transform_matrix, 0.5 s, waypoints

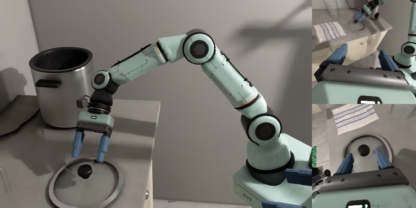R 435 -409 83, 60 45 -66, 59 -80 0, 66. L 277 81 238, 16 -88 -44, -99 -17 -1, 94. Camera 715 254 692, -53 -66 -53, -77 63 -1
right matrix: 0.531 0.595 0.603 0.435 0.394 -0.804 0.446 -0.409 0.750 0.001 -0.662 0.083; gripper: 0.066
left matrix: 0.067 -0.985 0.159 0.277 -0.433 -0.172 -0.885 0.081 0.899 -0.010 -0.438 0.238; gripper: 0.094

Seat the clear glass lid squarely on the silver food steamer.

right matrix: 0.531 0.596 0.602 0.461 0.394 -0.803 0.447 -0.389 0.750 0.000 -0.662 0.056; gripper: 0.062
left matrix: 0.066 -0.985 0.159 0.277 -0.433 -0.172 -0.885 0.081 0.899 -0.010 -0.438 0.238
